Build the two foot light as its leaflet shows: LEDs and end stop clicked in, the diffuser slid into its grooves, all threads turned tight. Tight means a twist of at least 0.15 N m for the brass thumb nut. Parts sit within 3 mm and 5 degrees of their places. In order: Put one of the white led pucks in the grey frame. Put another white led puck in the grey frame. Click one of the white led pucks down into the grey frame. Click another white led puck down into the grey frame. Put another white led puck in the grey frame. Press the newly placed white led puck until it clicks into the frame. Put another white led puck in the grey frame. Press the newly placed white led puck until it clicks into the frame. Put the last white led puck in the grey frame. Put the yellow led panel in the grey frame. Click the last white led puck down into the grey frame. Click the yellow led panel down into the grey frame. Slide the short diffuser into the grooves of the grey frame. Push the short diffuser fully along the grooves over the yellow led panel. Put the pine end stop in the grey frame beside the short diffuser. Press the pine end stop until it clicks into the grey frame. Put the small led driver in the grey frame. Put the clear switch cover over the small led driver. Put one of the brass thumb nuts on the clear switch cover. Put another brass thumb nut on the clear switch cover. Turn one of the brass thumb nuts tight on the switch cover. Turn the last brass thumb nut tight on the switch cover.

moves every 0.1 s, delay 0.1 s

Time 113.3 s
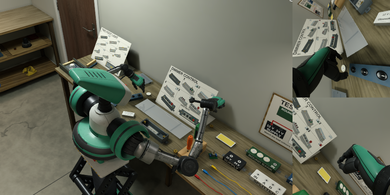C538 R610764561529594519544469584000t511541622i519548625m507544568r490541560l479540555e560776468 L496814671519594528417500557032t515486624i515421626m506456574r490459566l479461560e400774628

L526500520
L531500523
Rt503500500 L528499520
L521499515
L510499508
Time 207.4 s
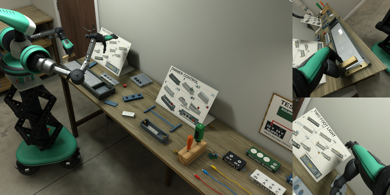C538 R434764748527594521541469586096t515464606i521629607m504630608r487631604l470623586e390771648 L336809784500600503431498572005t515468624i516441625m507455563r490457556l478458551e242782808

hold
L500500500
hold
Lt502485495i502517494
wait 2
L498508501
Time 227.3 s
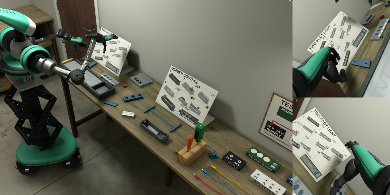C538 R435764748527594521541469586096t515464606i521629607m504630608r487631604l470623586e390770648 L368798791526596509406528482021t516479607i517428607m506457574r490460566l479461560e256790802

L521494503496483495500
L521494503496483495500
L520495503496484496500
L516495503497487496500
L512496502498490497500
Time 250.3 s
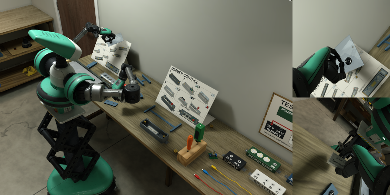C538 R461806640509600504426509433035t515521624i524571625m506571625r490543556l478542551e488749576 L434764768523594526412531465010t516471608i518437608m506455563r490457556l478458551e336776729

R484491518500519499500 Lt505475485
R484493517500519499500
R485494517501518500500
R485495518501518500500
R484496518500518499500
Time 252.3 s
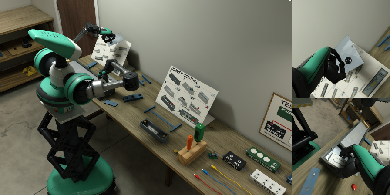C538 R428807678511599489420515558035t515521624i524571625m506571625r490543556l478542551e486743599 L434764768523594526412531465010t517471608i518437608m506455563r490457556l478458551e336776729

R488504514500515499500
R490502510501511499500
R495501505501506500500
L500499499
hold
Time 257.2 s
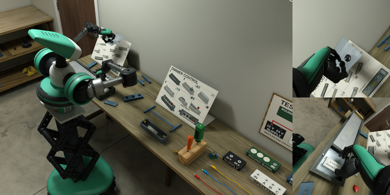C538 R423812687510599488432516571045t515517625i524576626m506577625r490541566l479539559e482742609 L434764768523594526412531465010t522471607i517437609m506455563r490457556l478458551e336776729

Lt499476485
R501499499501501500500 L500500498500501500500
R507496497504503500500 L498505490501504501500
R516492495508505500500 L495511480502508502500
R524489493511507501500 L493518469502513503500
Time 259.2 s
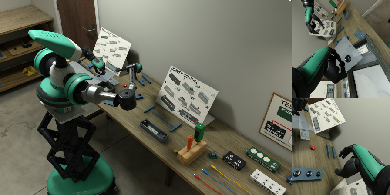C538 R493781673520595525502474596045t515517625i524576626m506577625r490540566l479539559e483742553 L419805703516598511418507557010t520471607i517436609m506455563r490457556l478458551e314785720

R548478490502516501500 L496515476498511509500
R548478490502516500500 L497511483498508507500
R548477490502516500500e500493502 L498505491
R546478491502515501500e501492505 L499501496
R537482493502513500500e501494504
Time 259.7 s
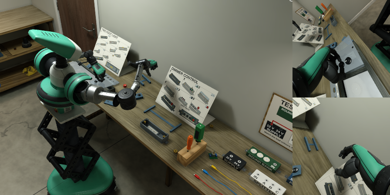C538 R519769668526594522531470590045t515517625i524576626m506577625r490540566l479539559e482740552 L418811693505600506428500569010t516471608i517437609m506455563r490457556l478458551e322789720

R526489494502510500500
R515492497
hold
hold
hold
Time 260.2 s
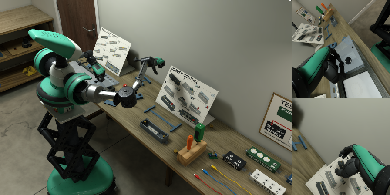C538 R529765666527594521541469586045t515517625i524576626m506577625r490540566l479539559e483738554 L417811693505600506427500569010t516471608i517437609m506455563r490457556l478458551e321789720

hold
hold
L504502494501499498500
L507506488503498497500
L507512488503498497500
L505515491502498497500
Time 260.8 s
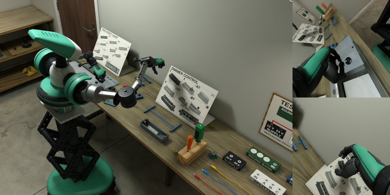C538 R529765666528594521541469586045t515517625i524576626m506577625r490540566l479539559e483738554 L419812691507599508426500568010t516471608i517437609m506455563r490457556l478458551e322790719

L502514495
L500511498
hold
hold
L500500500t504476485
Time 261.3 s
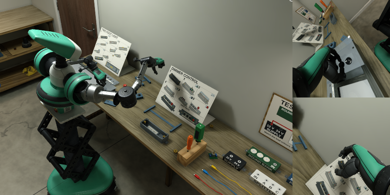C538 R529765666528594521541469586045t515517625i524576626m506577625r490540566l479539559e483738554 L420819689510599510425501567010t516471608i517437609m506455563r490457556l478458551e321792717

L500500500
hold
hold
hold
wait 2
L502499499
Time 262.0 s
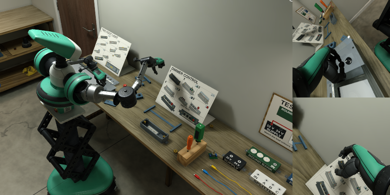C538 R529765666528594521541469586045t515517625i524576626m506577625r490540566l479539559e483738554 L420819689510599510425501567010t516471608i517437609m506455563r490457556l478458551e321792717

L503499497
L503500496
L503500496
L504499496
L504499496
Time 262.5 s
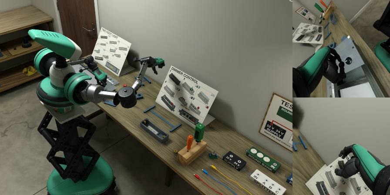C538 R529765666528594521541469586045t515517625i524576626m506577625r490540566l479539559e483738554 L422819687510599510425501566010t516471608i517437609m506455563r490457556l478458551e323793717

L503500496500500499500
L503500496
L502502497
L501504499
L500506500
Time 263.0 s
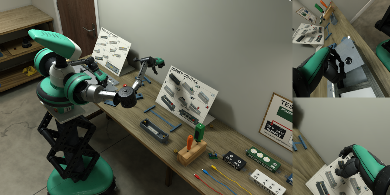C538 R529765666528594521541469586045t515517625i524576626m506577625r490540566l479539559e483738554 L424819686511599510425501566010t516471608i517437609m506455563r490457556l478458551e325795716

L500508500
L500508500
L500508500t505476487
hold
hold
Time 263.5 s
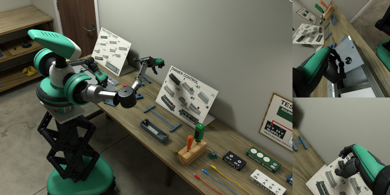C538 R529765666528594521541469586045t515517625i524576626m506577625r490540566l479539559e483738554 L424819686512599511425502566010t516471607i517436608m506455563r490457556l478458551e324795716

hold
L499504500
L499501500t504476487i505524485
L500499499
L501498497500500501500
L502498496
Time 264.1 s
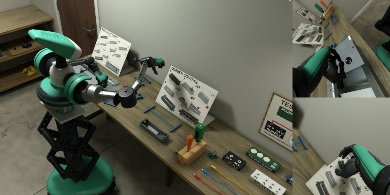C538 R529765666528594521541469586045t515517625i524576626m506577625r490540566l479539559e483739554 L424819685511599510425501566010t516471607i518436608m506455563r490457556l478458551e325795716

L503498495499500501500
L503499496
L503499496
L503501497499501500500
L502503498
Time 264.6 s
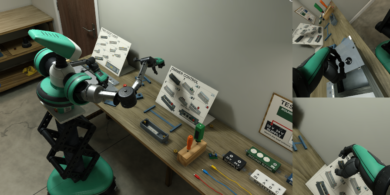C538 R529765666528594521541469586045t515517625i524576626m506577625r490540566l479539559e483738554 L425819683509599510425500566010t516471607i518437609m506455563r490457556l478458551e328796716

L500505499
L499506499
L500506499
L500505499499500501500
hold
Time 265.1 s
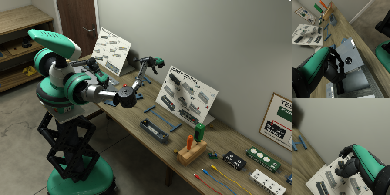C538 R529765666528594521541469586045t515517625i524576626m506577625r490540566l479539559e483738554 L426820683510599509426501567010t515471606i518436609m506455563r490457556l478458551e328796716

L500505500
hold
hold
L500502500
L500499500
L499498500498499500500
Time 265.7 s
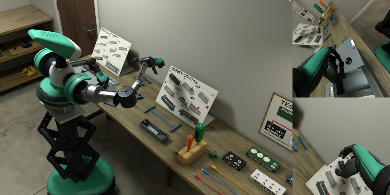C538 R529765666528594521541469586045t515517625i524576626m506577625r490540566l479539559e483738554 L426820683509599509426501567010t515471606i518436609m506455563r490457556l478458551e329796716

L499498501496498500500
L499499501495497500500
L499500501494497499500
L499502501496498499500
L499504501498499500500
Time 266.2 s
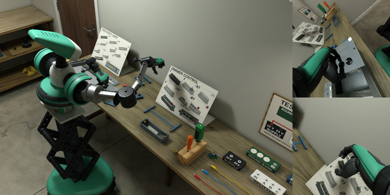C538 R529765666528594521541469586045t515517625i524576626m506577625r490540566l479539559e483738554 L426819683509600503423505564010t516471607i518436609m506455563r490457556l478458551e327796715

L500506500
L500508500
hold
hold
Lt506477488i505525482
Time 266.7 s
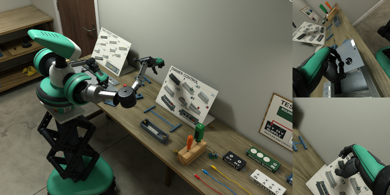C538 R529765666528594521541469586045t515517625i524576626m506577625r490540566l479539559e483738554 L425819683509600501423506563010t515470606i518436609m506455563r490457556l478458551e326797715

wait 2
L500504500
L500501500
L500499500498500500500
L501498500497499500500
L501499500495499501500
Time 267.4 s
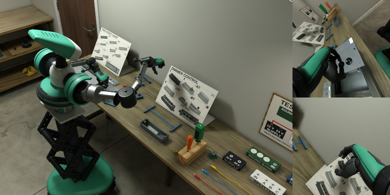C538 R529765666528594521541469586045t515517625i524576626m506577625r490540566l479539559e483739554 L425819683509600501423506563010t515471607i518436609m506455563r490457556l478458551e326797715

L501500500494499501500
L501503500
L501506500
L500508500
L500509500
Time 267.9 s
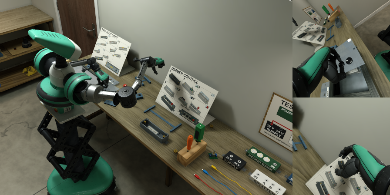C538 R529764666528594521541469586045t515517625i524576626m506577625r490540566l479539559e483738554 L426819683508600495422510562010t516471606i517436609m506455563r490457556l478458551e326797715

L500509500
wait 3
Lt504477488i506525483
hold
hold
L500505500
L500502500
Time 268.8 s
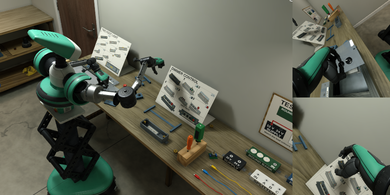C538 R529765666528594521541469586045t515517625i524576626m506577625r490540566l479539559e483738554 L426820682508600495422509562010t516470605i517435609m506455563r490457556l478458551e326797715

L500500500498501500500
L501498499498502499500
L502499499497504499500
L503500498495505499500
L503501498496504499500
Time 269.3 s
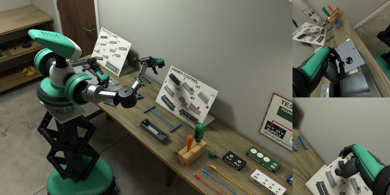C538 R529765666528594521541469586045t515517625i524576626m506577625r490540566l479539559e483738554 L426819682508599492424511564010t517471607i517436609m506455563r490457556l478458551e327797715

L503502498497503499500
L502505499498502500500
L500507499
L500509499
L500511500
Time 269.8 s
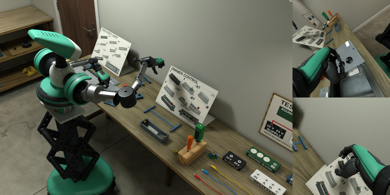C538 R529764666528594521541469586045t515517625i524576626m506577625r490540566l479539559e483738554 L427819681509599488427515567010t517471606i517436609m506455563r490457556l478458551e328798714

L500511500
hold
hold
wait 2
L500506500
L500503500
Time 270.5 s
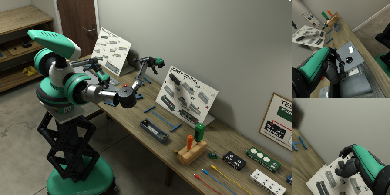C538 R529765666528594521541469586045t515517625i524576626m506577625r490540566l479539559e483738554 L427819681508599488427514567009t517470605i517435610m506455563r490457556l478458551e329798714

L500500500498501499500
L500498500497502500500
L501498500495504501500
L502499500493506501500
L501500500493505501500
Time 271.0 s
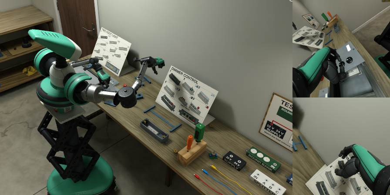C538 R529765666528594521541469586045t515517625i524576626m506577625r490540566l479539559e483738554 L427819681507598484429516569009t518470606i517436610m506455563r490457556l478458551e330798714

L501502500495503500500
L500505500
L500506500
L500507500
L500509500
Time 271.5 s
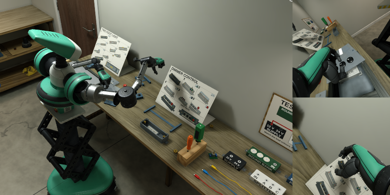C538 R529765666528594521541469586045t515517625i524576626m506577625r490540566l479539559e483738554 L428820681506597476433521571009t518470605i517436610m506455563r490457556l478458551e331799714

hold
hold
hold
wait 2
L499505500
L499501500
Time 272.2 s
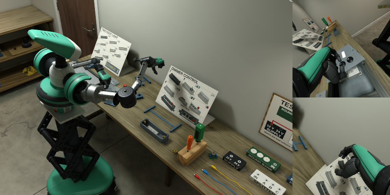C538 R529765666528594521541469586045t515517625i524576626m506577625r490540566l479539559e483738554 L428820681506597476433522571009t518469605i517435610m506455563r490457556l478458551e331799714

L500499500502502501500
L499498500502503500500
L499498499503505498500
L499499499504506497500
L500501499504505498500
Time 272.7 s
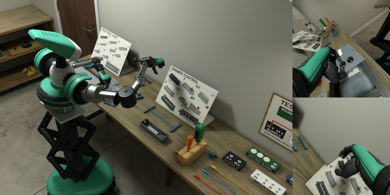C538 R529765666528594521541469586045t515517625i524576626m506577625r490540566l479539559e483738554 L428820681506598480437519575009t518469606i517436610m506455563r490457556l478458551e332799714

L500504500
L500507500
L500509500
L500509500
hold
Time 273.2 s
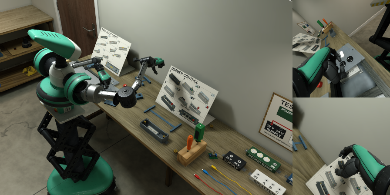C538 R529764666528594521541469586045t515517625i524576626m506577625r490540566l479539559e483738554 L428820681507598482440519577009t519469605i517435610m506455563r490457556l478458551e333798714

hold
L499509500
hold
hold
L499509500503498501500t501489496i503514493
L500508500505497502500t500500501i500501500
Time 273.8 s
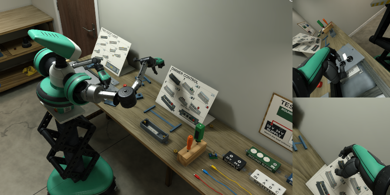C538 R529765666528594521541469586045t515517625i524576626m506577625r490540566l479539559e483738554 L428820681507598482439519577009t519469604i517435610m506455563r490457556l478458551e333799714

L500508500507496503500t500501500i500499500
L500508499508495503500t500503500
L499507499508495503500t500503500i499498501
L499503500508495502500t500504501i500498500
L499503500508495502500t499510504i499491500m500501504r500502504l500501503
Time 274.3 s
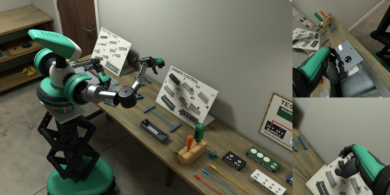C538 R529765666528594521541469586045t515517625i524576626m506577625r490540566l479539559e483738554 L428821681505600494434508574011t518471603i517433609m506455563r490457556l478458551e333798715

L499503500508495502500t499512504i499491500m500501506r500501503
L500503500507495502500t498511502i499492500m500500507r500502507l501502506
L500503501506496501500t499508501i499494500m500500506l500501504
L500503501504498501500t499502501i499498501m500500506r500501506l501501505
L500503501t500494499i500505500m500500503r500500502l500500502
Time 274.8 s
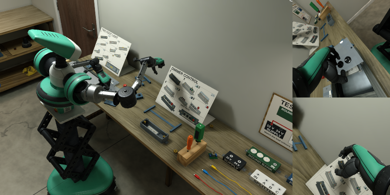C538 R529765666528594521541469586045t515517625i524576626m506577625r490540566l479539559e483738554 L428821681502600507428496569026t516482607i517426606m506456570r490460563l478460556e335797716

Lt501485496i502514497m500500498r500500499l501500499
L500503501500499500500t502477493i503520492r500500497
Lt502482494m500500497r500500497l501500497
Lt502488497i502511497m500500497r500500497
Lt501493499i501507499m500500497r500500497l500500498
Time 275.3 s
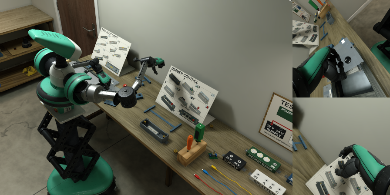C538 R529765666528594521541469586045t515517625i524576626m506577625r490540566l479539559e483738554 L428822682501600509427495568011t516472605i518435605m506456570r490460563l479461556e335797716

Lt501497499i501504499m500500497r500500497l500500498
Lt500499499i500502499
L500501501i500501500m500500501r500500501l501500500
L500499501t500501500i500499500l500500502
L501499501t500502501i500499500
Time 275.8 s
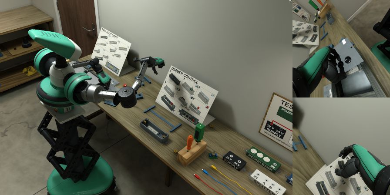C538 R529765666528594521541469586045t515517625i524576626m506577625r490540566l479539559e483738554 L428821682501600509427495568010t517471605i518434606m506456567r490460559l479460554e335797716

L502500502t500503502i500498500l500500501
L502501502t499504502i499498500
L501502501t499505500i499496500
Lt499505500
Lt499504500i500496500
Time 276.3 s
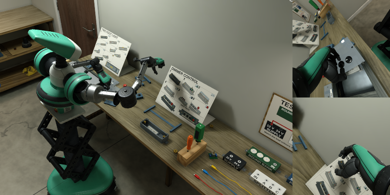C538 R529765666528594521541469586045t515517625i524576626m506577625r490540566l479539559e483738554 L428821682501600509427495568016t516475606i517432606m506456568r490460561l479460555e335797716

Lt500503500
Lt500502500
L500501501
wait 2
Lt501501501i499500502m500500506r500500505l500500504
Lt501498501i499503502
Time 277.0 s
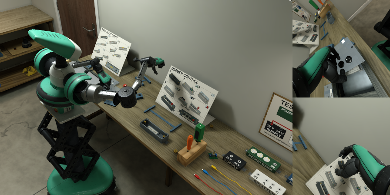C538 R529765666528594521541469586045t515517625i524576626m506577625r490540566l479539559e483738554 L428821683501600509427495568021t516479605i517428605m506456568r490460561l479460555e335797716

Li500503502
L500501500t501496501i500504502
Lt501496501i500504501
Lt501496500i501505500
Li501505500
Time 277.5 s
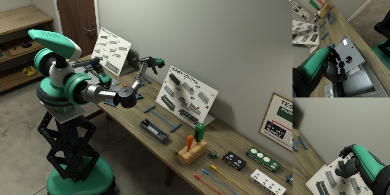C538 R529765666528594521541469586045t515517625i524576626m506577625r490540566l479539559e483738554 L429821682501600509427495568016t517476606i517433608m506456574r490460566l478460559e336797716

Lt500497500i500505500
Lt500499500i499500500
Lt501495498i501505498m500500499r500500499l500500499
Lt501486494i502513493m500500497r500500497l500500498
Lt502479490i504520488l501500497
